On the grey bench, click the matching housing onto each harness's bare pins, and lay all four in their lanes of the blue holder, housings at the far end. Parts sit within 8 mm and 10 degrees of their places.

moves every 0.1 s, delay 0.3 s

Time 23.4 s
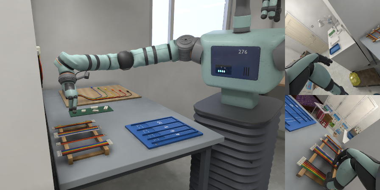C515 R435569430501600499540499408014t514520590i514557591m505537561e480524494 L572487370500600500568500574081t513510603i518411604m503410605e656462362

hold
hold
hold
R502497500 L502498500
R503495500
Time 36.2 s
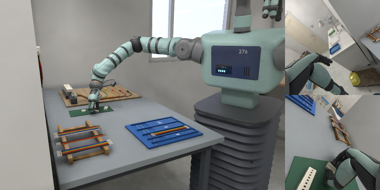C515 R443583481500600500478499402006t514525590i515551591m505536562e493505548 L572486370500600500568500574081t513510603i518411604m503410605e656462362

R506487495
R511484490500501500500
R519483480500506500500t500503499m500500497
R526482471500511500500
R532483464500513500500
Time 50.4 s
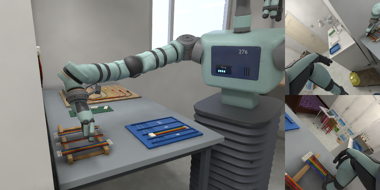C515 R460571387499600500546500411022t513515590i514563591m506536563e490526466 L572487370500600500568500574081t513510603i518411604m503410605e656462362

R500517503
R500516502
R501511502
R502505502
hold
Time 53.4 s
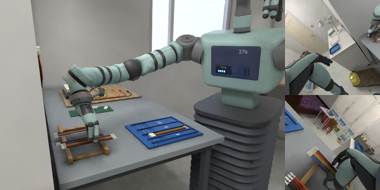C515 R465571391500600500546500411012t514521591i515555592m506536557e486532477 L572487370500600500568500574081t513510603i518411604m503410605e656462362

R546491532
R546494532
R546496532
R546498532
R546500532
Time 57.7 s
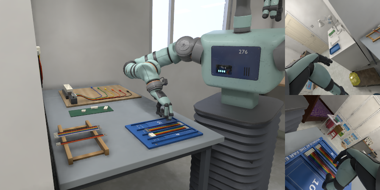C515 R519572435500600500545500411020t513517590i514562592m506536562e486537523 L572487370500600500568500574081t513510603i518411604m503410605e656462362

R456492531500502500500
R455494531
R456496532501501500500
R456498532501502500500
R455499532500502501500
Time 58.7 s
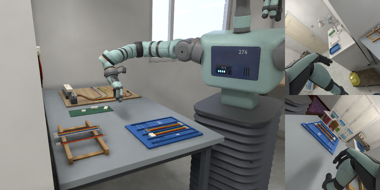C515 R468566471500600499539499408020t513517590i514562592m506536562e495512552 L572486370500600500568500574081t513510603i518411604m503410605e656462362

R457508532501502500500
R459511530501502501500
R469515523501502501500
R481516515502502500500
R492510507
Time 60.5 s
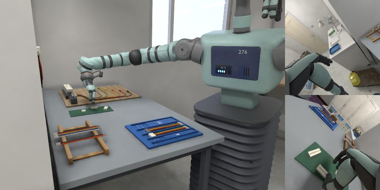C515 R439578493500600500532500405018t514518590i514561592m506536562e493525546 L572486370500600500568500574081t513510603i518411604m503410605e656462362

Rt500499501i499502501m500500501
Ri500502501
hold
hold
hold
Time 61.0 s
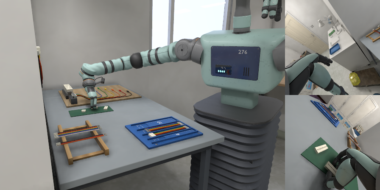C515 R439583493500600500531500405014t514521591i514558591m506536562e493527546 L572486370500600500568500574081t513510603i518411604m503410605e656462362

Rt501505500i500496501
hold
Ri500495501
Ri501495500
Rt500502500i501495500
Ri501495500
Rt500498500i500499500
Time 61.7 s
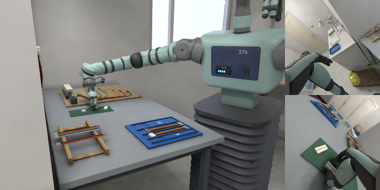C515 R439583493500600500531500405009t515524591i514555592m506536562e493527546 L572486370500600500568500574081t513510603i518411604m503410605e656462362

Rt500500499i500498499m500500499
Rt500502498i500497498m500500497
R501499500
R501497500t500504499i500496499m500500497
R502493499m500500497
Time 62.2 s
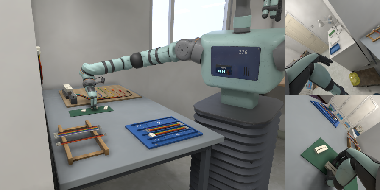C515 R439583493500600500531500405007t515525590i515551592m506536561e493527546 L572486370500600500568500574081t513510603i518411604m503410605e656462362

R505489496
R508486492m500500497
R514484485500495500500t501504499
R522482475500485500500
R529483466500477500500i501496498m500501499
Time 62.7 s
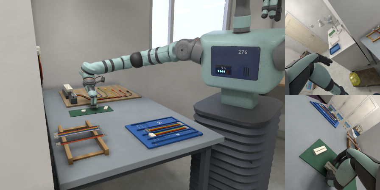C515 R440580492500600500531500405005t514526590i515550592m506536557e493525547 L572486371500600500568500574081t513510603i518411604m503410605e656462362

R533485459500473500500
R536488456499471500500
R538490455499470499500
R538491455500470499500
R538493455500471500500
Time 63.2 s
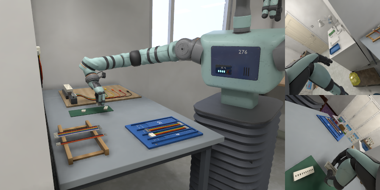C515 R454573474499600500563501423005t515526590i515550592m506537555e489525539 L572486370500600500568500574081t513510603i518411604m503410605e656462362

R538495455500471500500
R538497455500470500500
R538498454500471499500
R537499455500471499500
R537502456499471500500
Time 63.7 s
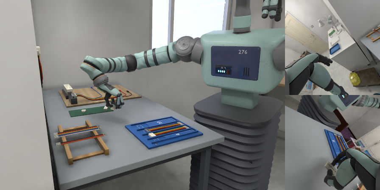C515 R474570449499600500595501469005t515526590i515550592m506537555e482530515 L572486370500600500568500574081t513510603i518411604m503410605e656462362

R538506456499471500500
R532509463500473500500
R522511475500475500500
R512509487499482500500
R505504496499492500500
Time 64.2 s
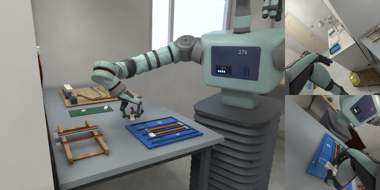C515 R494572424500600501597500526005t515526590i515550592m506537555e484532483 L572486370500600500568500574081t513510603i518411604m503410605e656462362

hold
hold
hold
hold
hold
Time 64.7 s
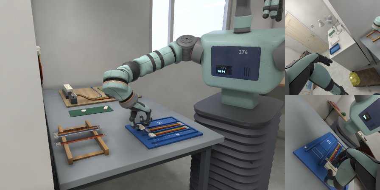C515 R499576419500600500589500546005t515526590i515550592m506537555e486533477 L572486370500600500568500574081t513510603i518411604m503410605e656462362

R499498501
hold
R500499502
hold
hold
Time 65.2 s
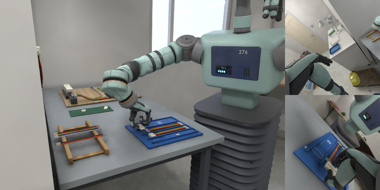C515 R498576419500600500589500546005t515526590i515550592m506537555e486533477 L572487370500600500568500574081t513510603i518411604m503410605e656462362

R501506501500501500500
R501513502
R501512502499501500500
R501508501
hold
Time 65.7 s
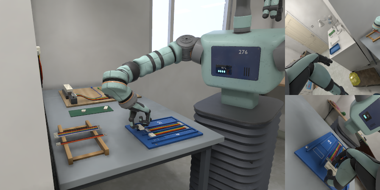C515 R498578419500600500589500545005t515526590i515550592m506537555e487535477 L572487370500600500568500574081t513510603i518411604m503410605e656462362

R501500501
hold
hold
Rt500503499i500497499
R501498501t500501500i500499500
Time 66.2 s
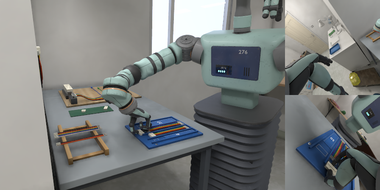C515 R499582419500600500590500544005t515526590i515550591m506537555e488537478 L572486370500600500568500574081t513510603i518411604m503410605e656462362

Rt500499500i500501500
R500498501t500499500i500501500
R500496501t500498500i500502500
R501495501t500497500i500502499
R501492501t499494501i499507500m500500501
R503490502500500502500t499490500i499512500m500499504
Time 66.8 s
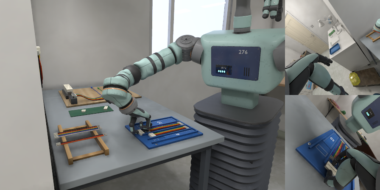C515 R498581419500600500590500544007t515524591i515552592m506537555e487537478 L572487370500600500568500574081t513510603i518411604m503410605e656462362

R512492509496499509500t497490501i498513500m500499506
R520495515492498515500t498493500
R517499513494499510500i499505500m500500504
R510502507498499503500
R504503503t500499499
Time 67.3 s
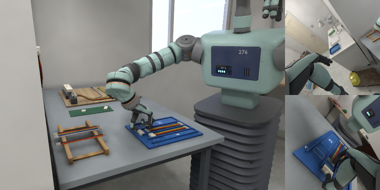C515 R502578421490599495589511545024t513513591i514565592m506536559e486537484 L572487370500600500568500574081t513510603i518411604m503410605e656462362

R501503501
hold
R501500500t501500500
R501500499
hold
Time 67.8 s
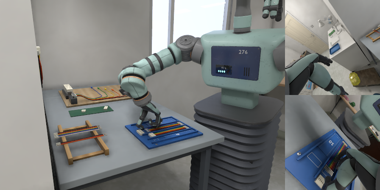C515 R505579424485598492587517546028t512511591i513567591m506536562e486539485 L572487370500600500568500574081t513510603i518411604m503410605e656462362

hold
R500499500
R500497500
R498494499i500502501
R488492494i500501500
R478493490
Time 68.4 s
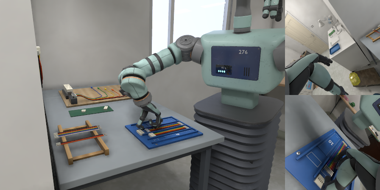C515 R505579423485599492587517546028t513511591i513567591m506536562e486538485 L572487370500600500568500574081t513510603i518411604m503410605e656462362

R484496492i500499500
hold
hold
hold
R492500496
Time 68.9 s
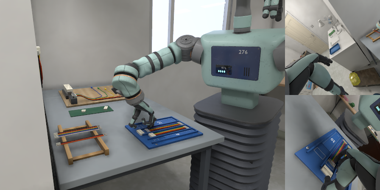C515 R499577420485599492587517546028t513511591i513568592m506536562e486535482 L572487370500600500568500574081t513510603i518411604m503410605e656462362

R484502492
R486501492
R491500495
R496501498
R499502500
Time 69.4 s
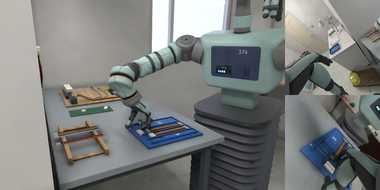C515 R494578417485599492587517545028t513511591i513567592m506536562e486535479 L572486370500600500568500574081t513510603i518411604m503410605e656462362

R501501502
R503500504
R506500505i500501500
R508500506
R509500506
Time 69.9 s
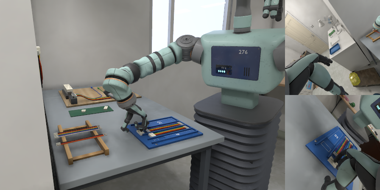C515 R493579417485598492587517546028t513511591i513567591m506536562e487535479 L572486370500600500568500574081t513510603i518411604m503410605e656462362

R508499505i500502501
R506498504503500495500i499503501
R506499503505500490500
R510501505506500487500
R515503509507500486500i500499500
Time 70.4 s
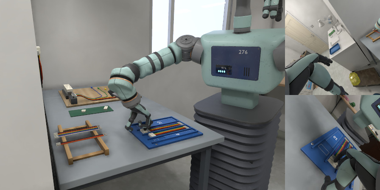C515 R497579419486599492587516546028t513511591i513567591m506536562e486535480 L572486370500600500568500574081t513510603i518411604m503410605e656462362

R517502510506500488500
R516500509505500491500
R513500507503500495500
R510500505e503507502
R506499504
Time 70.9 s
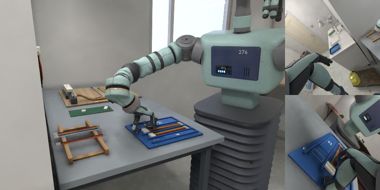C515 R503580422507600503588492546029t513511591i513568592m506536562e486535479 L572487370500600500568500574081t513510603i518411604m503410605e656462362

hold
R500499501
hold
R501499501
R504499503
